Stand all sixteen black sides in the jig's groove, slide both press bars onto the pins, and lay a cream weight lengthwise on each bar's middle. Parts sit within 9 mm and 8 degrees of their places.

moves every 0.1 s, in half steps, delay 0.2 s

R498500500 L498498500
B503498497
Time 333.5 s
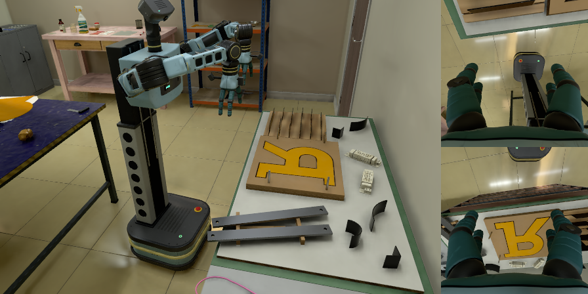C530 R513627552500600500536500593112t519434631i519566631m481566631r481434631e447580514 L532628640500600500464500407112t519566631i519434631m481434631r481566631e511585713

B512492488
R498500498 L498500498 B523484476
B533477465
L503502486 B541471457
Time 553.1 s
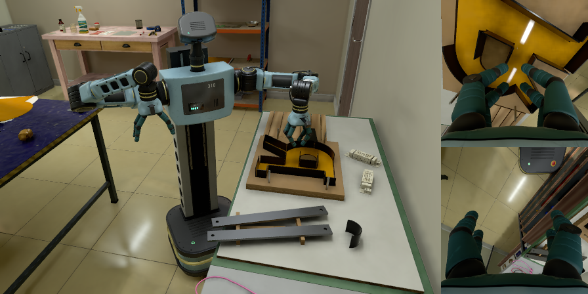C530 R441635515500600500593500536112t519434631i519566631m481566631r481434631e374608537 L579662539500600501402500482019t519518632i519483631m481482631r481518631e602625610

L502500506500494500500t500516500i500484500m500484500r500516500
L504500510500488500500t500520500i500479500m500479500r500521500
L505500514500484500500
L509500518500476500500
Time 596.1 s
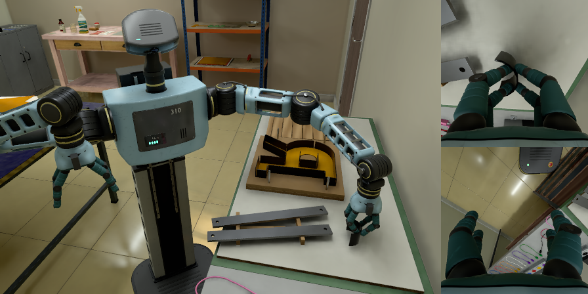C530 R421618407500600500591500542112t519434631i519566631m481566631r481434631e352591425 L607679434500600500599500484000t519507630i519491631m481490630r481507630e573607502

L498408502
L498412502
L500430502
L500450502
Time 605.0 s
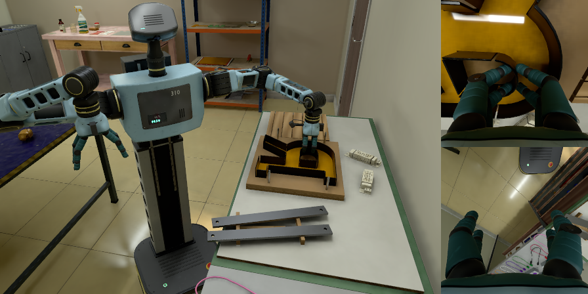C530 R417618447500600500590500544112t519434631i519566631m481566631r481434631e348591463 L596680552500600500521500598006t519510630i519488631m481488630r481510631e548618611

L498498500i500497500m500498501r500504500
L498496500t500503500i500497500m500499500r500503500
L498488500m500499500
L498474502t500509500i500491500m500491500r500509500
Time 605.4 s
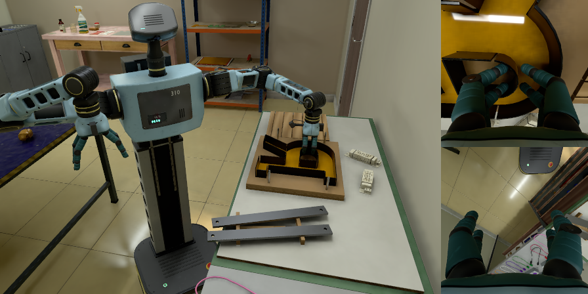C530 R417618447500600500590500544112t519434631i519566631m481566631r481434631e348591463 L595680552500600500521500598019t519518630i519482631m481481631r481517631e548618611

L498454502t500515500i500485500m500485500r500516500
L496436498
L492428490500508500500t500508500m500491500r500509500
L485430477500518500500
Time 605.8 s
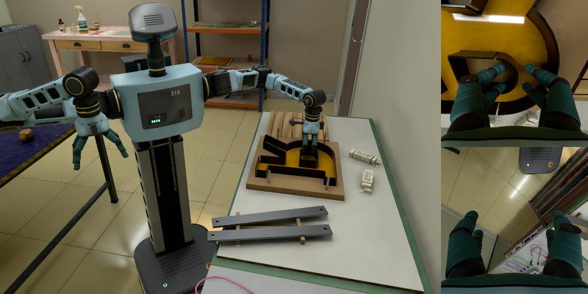C530 R417618447500600500590500544112t519434631i519566631m481566631r481434631e348591463 L595675552500600500521500598041t519529631i519472631m481472631r481528631e548618611

L478442465500530500500
L470456453500538500500
L466470444500544500500e523496477
L465480440500548500500
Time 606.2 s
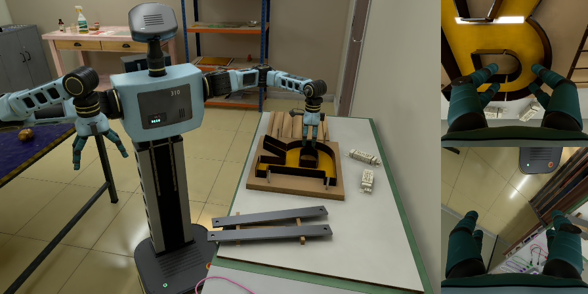C530 R417618447500600500590500544112t519434631i519566631m481566631r481434631e348591463 L593665547500600500531500595051t519534631i519466631m481466631r481533631e550616610

L463488438500550500500
L461492438500550500500
L461496436500550500500
L461498436498552500500
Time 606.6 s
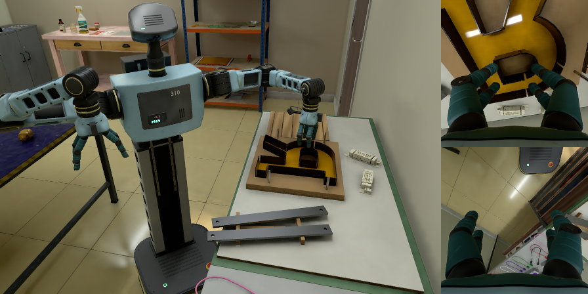C530 R417618447500600500590500544112t519434631i519566631m481566631r481434631e348591463 L588661538500600501555499584051t519534631i519466631m481466631r481533631e555614605

L463498436498552502500
L463500436498550502500
L463500438500550500500
L463500438500550500500
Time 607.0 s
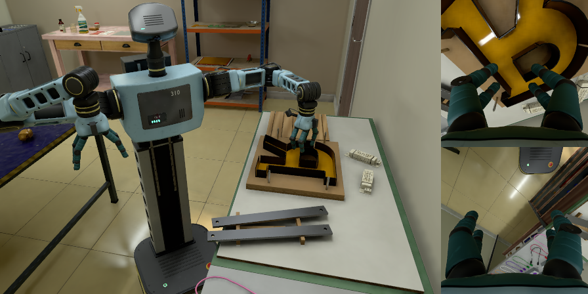C530 R417618447500600500590500544112t519434631i519566631m481566631r481434631e348591463 L582661527500600500577500564051t519534631i519466631m481466631r481533631e559612599

L461498438500550500500
L461498436498550500500
L463498436498550500500
L463498436498552500500
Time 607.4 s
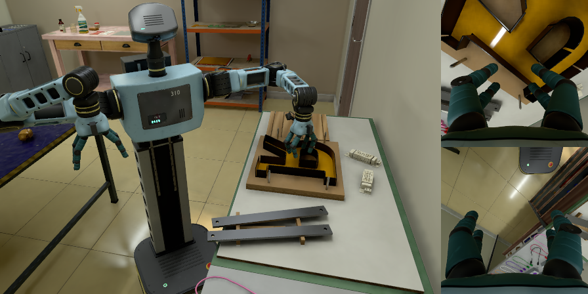C530 R417618447500600500590500544112t519434631i519566631m481566631r481434631e348591463 L576661517500600501591499541051t519534631i519466631m481466631r481533631e564609591

L463498438500552502500
L461498436500550502500
L463500436500550500500
L463500438498550500500e511476434
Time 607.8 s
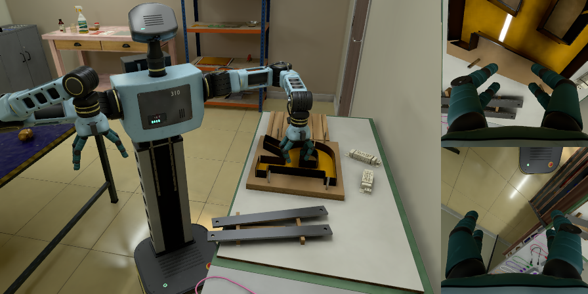C530 R417618447500600500590500544112t519434631i519566631m481566631r481434631e348591463 L570661506500600501599500512051t519534631i519466631m481466631r481533631e567606581

L463498438498550500500e511478436
L463498438498550500500e507478432
L463498438498550500500
L463500436498550500500
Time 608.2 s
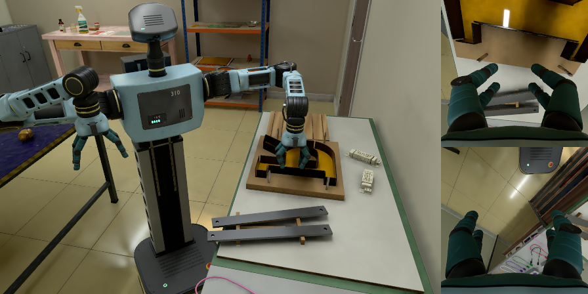C530 R417618447500600500590500544112t519434631i519566631m481566631r481434631e348591463 L564661495500600501599500484051t519534631i519466631m481466631r481533631e569602570

L463498436500550500500
L463498438500550500500
L463498438498550500500
L461498438498552500500
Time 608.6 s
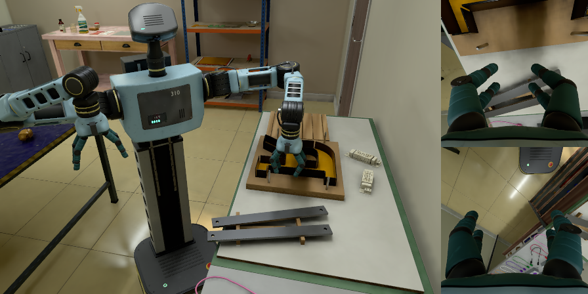C530 R417618447500600500590500544112t519434631i519566631m481566631r481434631e348591463 L559661485500600501590500457051t519534631i519466631m481466631r481533631e570600559

L461498438498552500500
L463500438498550500500
L463500436498550500500
L463498436498550500500e479490433
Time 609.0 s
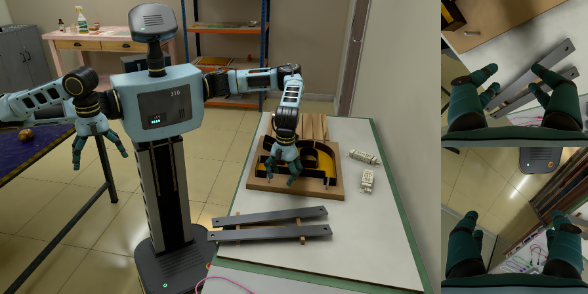C530 R417618447500600500590500544112t519434631i519566631m481566631r481434631e348591463 L553661474500600501574500433051t519534631i519466631m481466631r481533631e568599548

L463498438500550500500
L463498438500550500500
L463500438498550500500
L465500438498550500500
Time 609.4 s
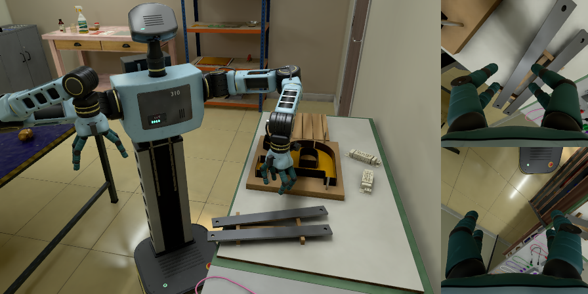C530 R417618447500600500590500544112t519434631i519566631m481566631r481434631e348591463 L547661464500600501553501415051t519534631i519466631m481466631r481533631e564598536

L465498438498550500500
L467498442498546500500
L470498451498540500500
L474498459498534500500
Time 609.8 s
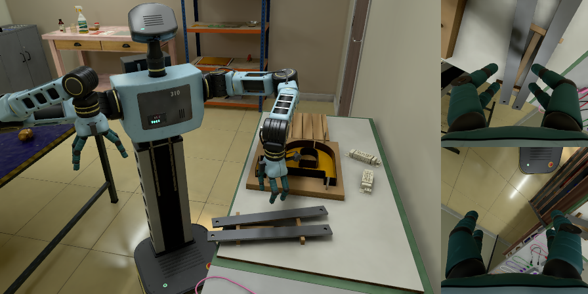C530 R417618447500600500590500544112t519434631i519566631m481566631r481434631e348591463 L541661453500600501527501404051t519534631i519466631m481466631r481533631e559598526

L481498469498526500500
L487500479500518500500
L492500490500512500500
L496500496
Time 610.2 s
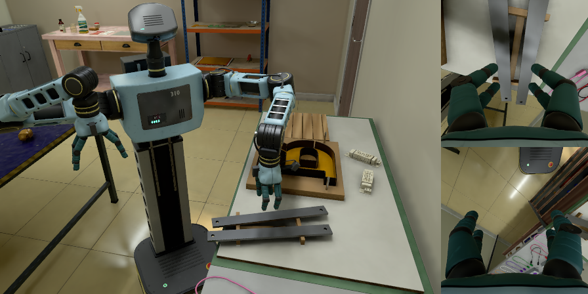C530 R417618447500600500590500544112t519434631i519566631m481566631r481434631e348591463 L537661446500600500508500400051t519534631i519466631m481466631r481533631e555599520

hold
hold
hold
hold
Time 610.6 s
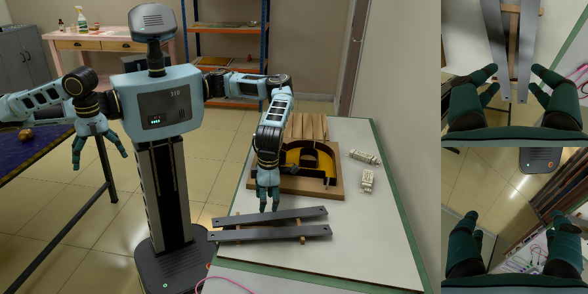C530 R417618447500600500590500544112t519434631i519566631m481566631r481434631e348591463 L537661445500600500504500400051t519534631i519466631m481466631r481533631e554599519

hold
hold
L502500504
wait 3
L500504500
L502512494
L505524488
L507538480
L509556474
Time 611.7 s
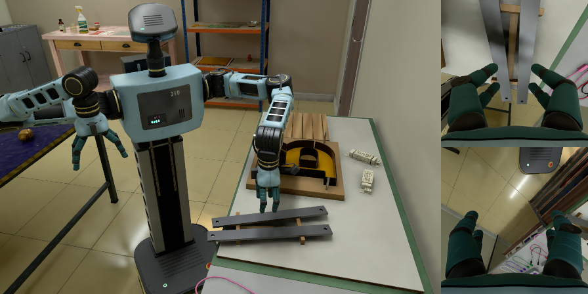C530 R417618447500600500590500544112t519434631i519566631m481566631r481434631e348591463 L537663445500600501504501400051t519534631i519466631m481466631r481533631e554600518

L509572470
L509580474
L507580480498500500500
L504568490
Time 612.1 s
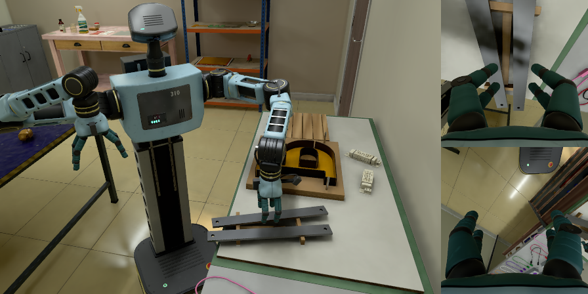C530 R417618447500600500590500544112t519434631i519566631m481566631r481434631e348591463 L538672440500600501504501400051t519534631i519466631m481466631r481533631e550606514

L502556496t500495500i500505500m500505500r500495500
L500540500
L500528502i500505500
Lt500496500i500505500m500505500r500495500
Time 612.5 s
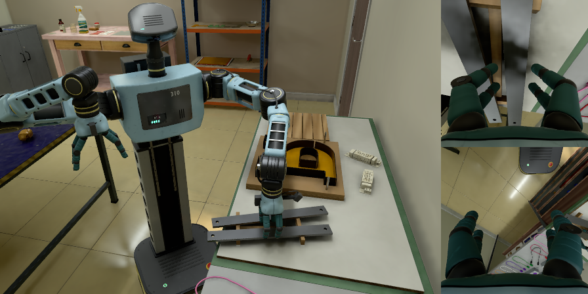C530 R417618447500600500590500544112t519434631i519566631m481566631r481434631e348591463 L539683438500600501504501400048t519532631i519468631m481468631r481532631e548611512

Lt500496500i500505500m500505500r500495500
Lt500496500i500505500m500505500r500495500
Lt500501500i500505500m500505500r500501500
Lt500495499i500509498m500508498r500491498
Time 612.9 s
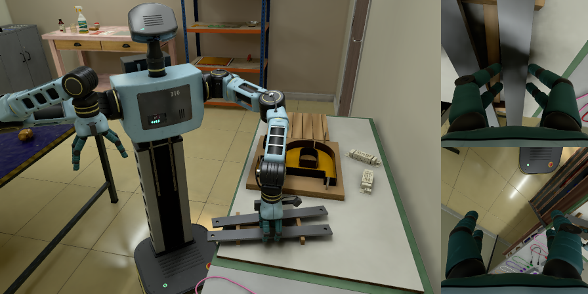C530 R417618446500600500590500544112t519434631i519566631m481566631r481434631e348591463 L539686438500600500505500400038t519527631i519473631m481473631r481527631e548612512

Lt500482494i500526490m500526490r500473490
L502496502t500471488i500540479m500539479r500457478
L500486502t500469486i500543475m500543475r500455474
L500472504t500470487
L500456504
L500434504
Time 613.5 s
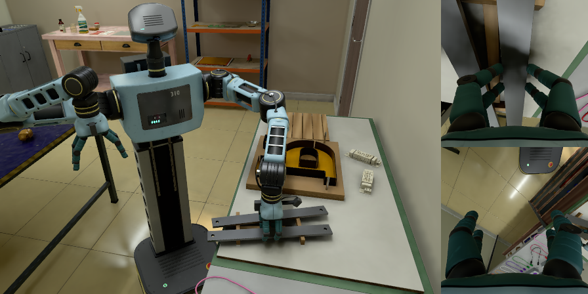C530 R417618446500600500590500544112t519434631i519566631m481566631r481434631e348591463 L539686438500600501504501400033t519525630i519476631m481476631r481525631e548611512

L500412504
L505402512500496500500
L517406527500490500500
L534424550500482500500e538458546
